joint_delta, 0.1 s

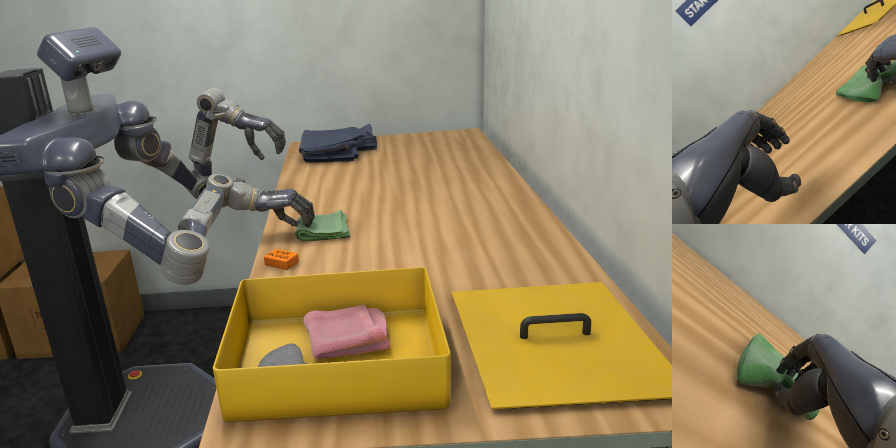R joints 21 65 -89 105 -2 -81 79, 556 -1 29, 53 4 -85, 84 6 53, 11, tips 15 37 122, 21 62 124, 4 65 125, -13 60 122, -28 62 110. L joints 60 53 -29 123 60 -100 5, 449 286 150, 33 -8 -94, -91 24 -34, 46, tips 15 -16 124, 21 -77 126, 4 -78 126, -13 -78 121, -28 -80 109. Torso joints 407. Base. Camera 711 -1530 639, -4 93 -38, 100 1 -8

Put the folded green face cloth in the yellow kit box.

R500509504504491500502489t502507498i500494499m500498499r500499500l500500500 L500499500500500500499501t500500500i500501500m500500500r500500500l500500500 B500500500
